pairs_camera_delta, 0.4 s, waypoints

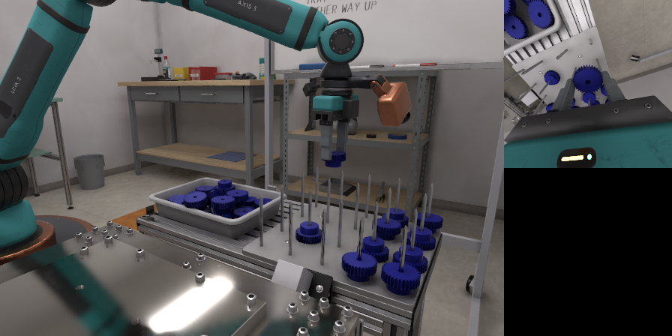R 179 -35 742, 1 97 25, 69 -19 70, 50. Camera 300, -1 -97 -25

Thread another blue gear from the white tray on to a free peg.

position x=+73 y=+7 z=-18 rotation rx=-0.4 ry=-7.7 rz=-2.0 grip=-8
